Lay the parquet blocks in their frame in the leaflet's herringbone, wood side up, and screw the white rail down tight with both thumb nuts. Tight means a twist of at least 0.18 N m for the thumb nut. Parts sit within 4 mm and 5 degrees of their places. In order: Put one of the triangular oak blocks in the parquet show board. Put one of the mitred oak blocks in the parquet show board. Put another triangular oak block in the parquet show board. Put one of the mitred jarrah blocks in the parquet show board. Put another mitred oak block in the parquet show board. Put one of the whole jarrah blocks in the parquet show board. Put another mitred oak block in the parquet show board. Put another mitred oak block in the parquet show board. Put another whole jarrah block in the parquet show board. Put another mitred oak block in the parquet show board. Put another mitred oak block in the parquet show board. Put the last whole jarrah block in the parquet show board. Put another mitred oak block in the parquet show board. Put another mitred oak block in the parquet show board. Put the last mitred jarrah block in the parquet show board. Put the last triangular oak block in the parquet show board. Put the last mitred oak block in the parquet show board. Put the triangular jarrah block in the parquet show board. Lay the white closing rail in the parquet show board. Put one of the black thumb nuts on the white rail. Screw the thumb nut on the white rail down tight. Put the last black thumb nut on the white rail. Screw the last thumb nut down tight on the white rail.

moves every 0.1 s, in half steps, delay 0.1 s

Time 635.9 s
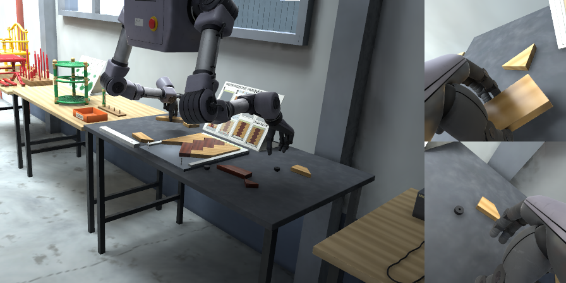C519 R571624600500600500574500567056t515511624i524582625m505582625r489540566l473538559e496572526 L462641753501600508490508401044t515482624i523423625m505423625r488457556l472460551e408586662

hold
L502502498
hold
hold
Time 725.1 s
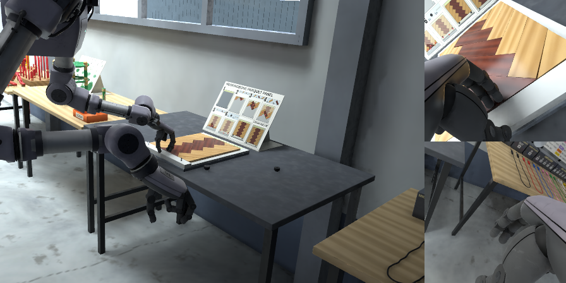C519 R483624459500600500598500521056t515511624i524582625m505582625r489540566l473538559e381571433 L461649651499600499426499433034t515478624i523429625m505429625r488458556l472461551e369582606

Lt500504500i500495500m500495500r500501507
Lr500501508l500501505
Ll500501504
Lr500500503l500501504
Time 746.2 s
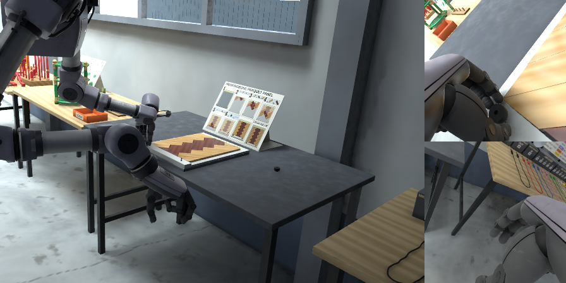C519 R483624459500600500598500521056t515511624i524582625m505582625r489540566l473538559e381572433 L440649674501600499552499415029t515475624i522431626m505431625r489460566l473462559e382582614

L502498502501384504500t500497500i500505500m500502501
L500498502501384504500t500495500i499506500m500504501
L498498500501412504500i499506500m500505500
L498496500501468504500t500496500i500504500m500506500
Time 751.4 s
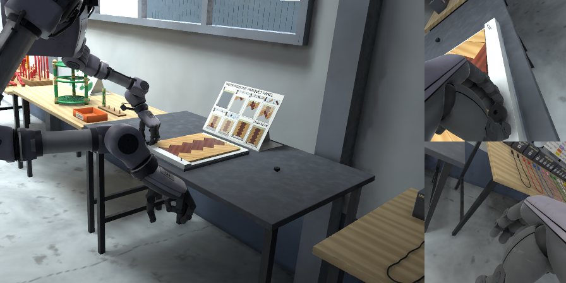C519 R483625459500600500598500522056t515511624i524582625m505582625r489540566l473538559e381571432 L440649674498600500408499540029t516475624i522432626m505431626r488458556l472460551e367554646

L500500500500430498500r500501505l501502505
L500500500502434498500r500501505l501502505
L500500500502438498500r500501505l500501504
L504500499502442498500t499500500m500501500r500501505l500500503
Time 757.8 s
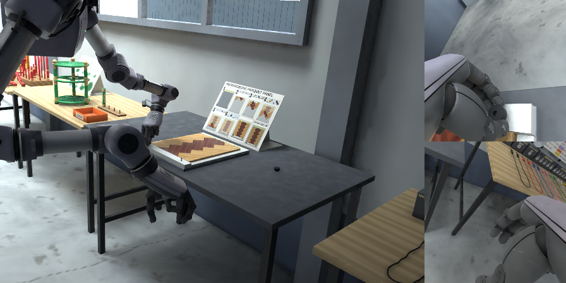C519 R483624459500600500598500521056t515511624i524582625m505582625r489540566l473538559e381571433 L440649674499600500526500597019t514470624i522437626m505436626r488457556l472460551e412564638

L500498502500478500500t501500500i500499500m500499500
L500500502502442498500t500500499
L500502500502406498500t500501500i500499500
L498500500500390500500m500499500
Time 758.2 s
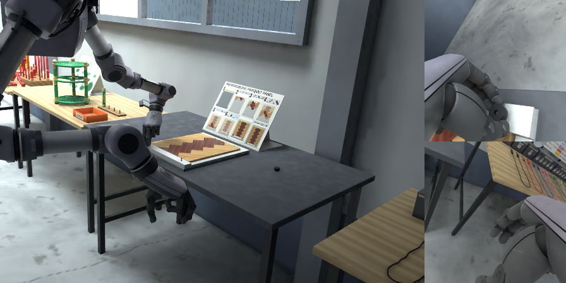C519 R483624459500600500598500522056t515511624i524582625m505582625r489540566l473538559e381571432 L440649674500600501495499600022t515471624i522435626m505434626r488457555l472460551e398563642

L500500500500386498500t500504500i500498499m500497499
L502500500499382496500t500503500i500497500m500496500
L497500496499386496500t500502500i500497500m500497500
L499500496500402498500i500498500m500499500
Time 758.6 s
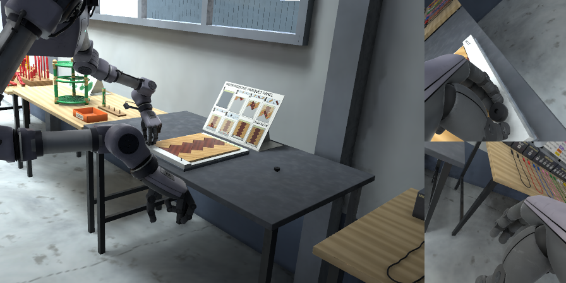C519 R483625459500600500598500522056t515511624i524582625m505582625r489540566l473538559e381571432 L440649674499600501423498564028t514474624i522432626m505431626r488457555l472460551e371556646

L499500496500418498500r500500501
L500500500502428498500r500502505l500501504
L500500500502434498500r500503506
L502500498501440496500r500502507l500501505
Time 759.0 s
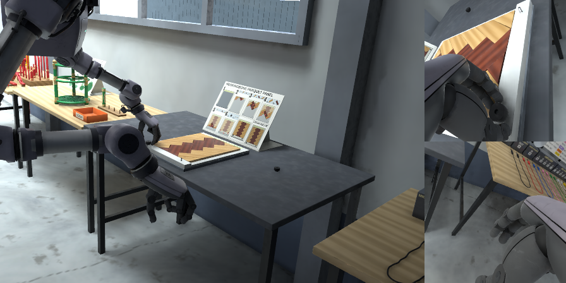C519 R483624459500600500598500522056t515511624i524582625m505582625r489540566l473538559e381571432 L440649674498600500400498508029t514475624i522431625m505430626r488459559l472461553e359553643

L502500498501442496500r500501505l500501504
L502500498502442498500m500501500r500500504l500501504
L500500500502438500500
L500502500502430500500
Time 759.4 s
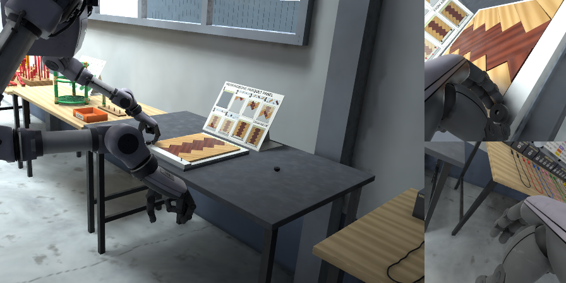C519 R483624459500600500598500521056t515511624i524582625m505582625r489540566l473538559e381571433 L440649674499600499406499466029t514475624i522431625m505431626r489460565l473462559e354560633

L500502500502426500500i500501500
L502502500502414500500
L502500502502398500500
L502500500504386499500
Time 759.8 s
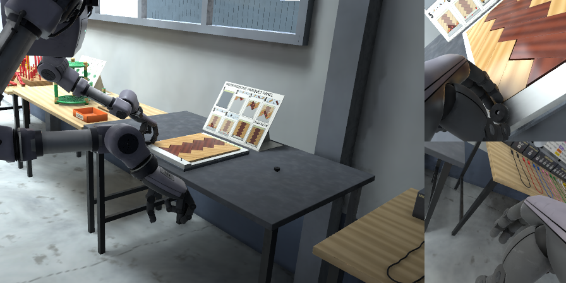C519 R483625459500600500598500521056t515511624i524582625m505582625r489540566l473538559e381572433 L440649674500600499442499419028t514475624i522431625m505431626r489460566l473462559e358570623

L502500500502384502500
L500502502502384502500
L500500502502382502500t501500500i500501500m500501500
L500500500501386504500t501497500i500504500m500504500
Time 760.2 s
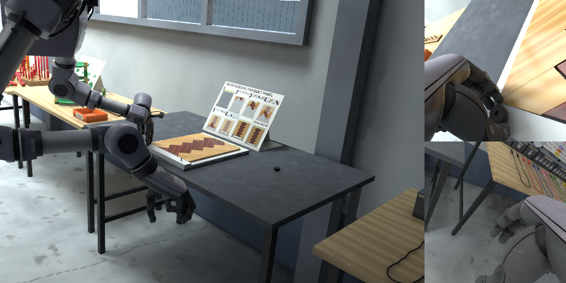C519 R483624459500600500598500521056t515511624i524582625m505582625r489540566l473538559e381572433 L440649674501600500523499403028t514475624i522432625m505431626r489460566l473462559e376581614

L500500500499386504500t500493500i499508500m500508500
L500498500501414504500t500490500i499506500m500506500
L500498500501458504500t500501500i499506500m500506500
Lt502492497i500505498m500507497
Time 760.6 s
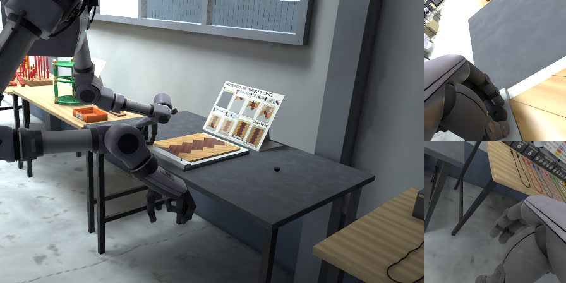C519 R483624459500600500598500521056t515511624i524582625m505582625r489540566l473538559e381571433 L441649674501600500580499440020t514471625i522437626m505436627r489460566l473462559e393582615

Lt504476492i499512496m500513494r500500497l500500498
Lt504468487i499514494m500514492
Lt504470488r500500497l500500497
Lt504470488i499515494m500515493r500500497
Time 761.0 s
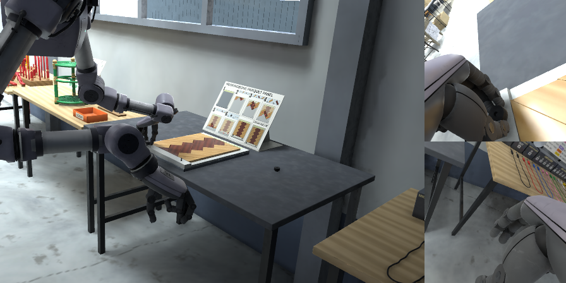C519 R483624459500600500598500521056t515511624i524582625m505582625r489540566l473538559e381571433 L440649674500600500581500441017t515470624i522439625m505438625r489460563l473462557e394582615

L498498498l500500498
Lr500500497l500500498
hold
Lt504467486i499517494m500517492r500499497l500499498
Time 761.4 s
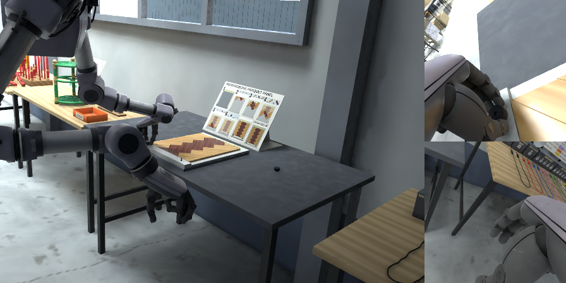C519 R483624459500600500598500521056t515511624i524582625m505582625r489540566l473538559e381571433 L440649674500600500581500441017t515470624i522439625m505438625r489460560l473462555e394582615

Lt504463483i498519492m500519490l500499498
L500500498500508500500t505460480i498521491m500520489r500499498l500499498
L498500498500546500500r500499499l500499498
L498500498500584500500r500499499
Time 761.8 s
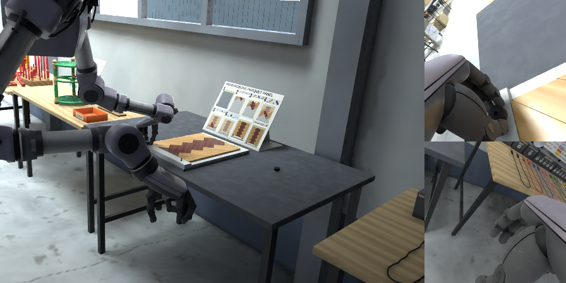C519 R483624459500600500598500521056t515511624i524582625m505582625r489540566l473538559e381571433 L441649674500600500577500436016t514469624i522439625m505438625r488459557l472461552e390582614

L498500498500600500500r500499499l500499499
L498498498500598500500
L498498498500582500500
L498498498500564500500
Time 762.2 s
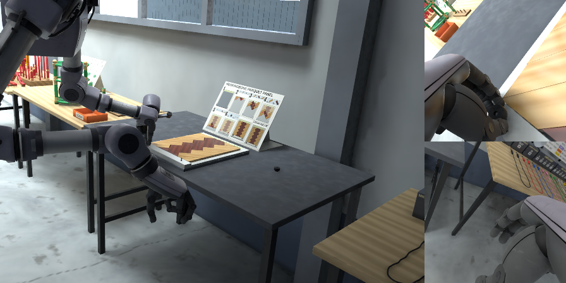C519 R483624459500600500598500522056t515511624i524582625m505582625r489540566l473538559e381571432 L441649674499600500518500402016t514469624i522439625m505438625r488458556l472460551e372580614

L496498499500556500500
L496498501500554498500
L496500501498554498500
L496498501498552500500
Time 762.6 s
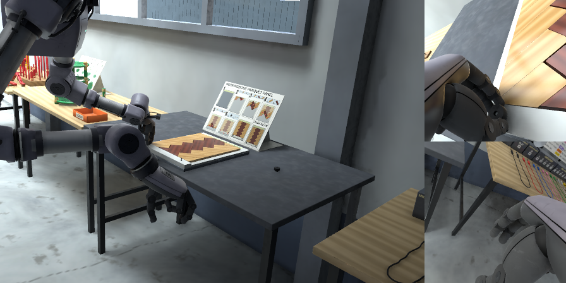C519 R483624459500600500598500522056t515511624i524582625m505582625r489540566l473538559e381571432 L441649674500600500476500403016t514469624i522439625m505438625r488458556l472460551e362574618

L496498501500554500500
L496500501500554500500
L496498501500552500500
L496498501500554500500
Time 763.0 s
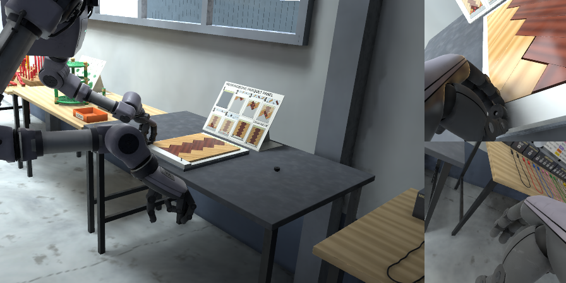C519 R483624459500600500598500521056t515511624i524582625m505582625r489540566l473538559e381571432 L441649673500600500440500420016t514469624i522439625m505438625r488458556l472460551e356568624

L496500501498554500500
L496500501498552500500
L496498501500554500500
L496500501500554500500
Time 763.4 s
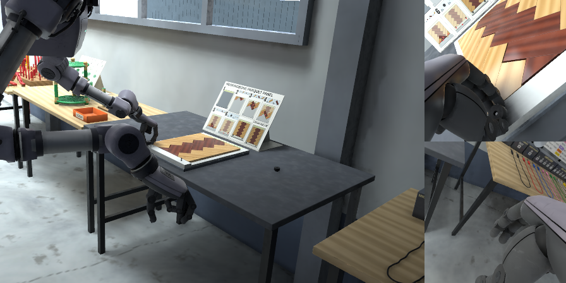C519 R483624459500600500598500522056t515511624i524582625m505582625r489540566l473538559e381571432 L440649673500600500414500449016t514469624i522439625m505438625r488458556l472460551e354562631

L496500503498554500500
L496500503498554502500
L496500501500554502500
L496500501500554502500
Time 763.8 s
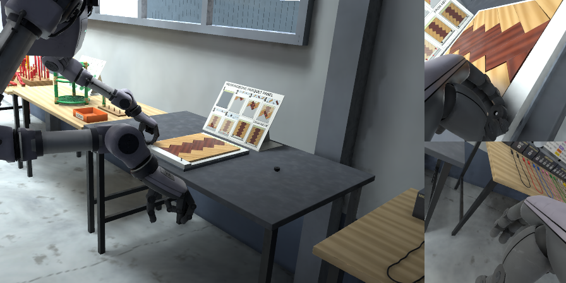C519 R483624459500600500598500521056t515511624i524582625m505582625r489540566l473538559e381571433 L440649673500600500401500486016t515469624i522439625m505438625r488458556l472460551e357555640

L496500503498554500500
L498500500498552500500
L498498500498538500500
L498498500498526500500
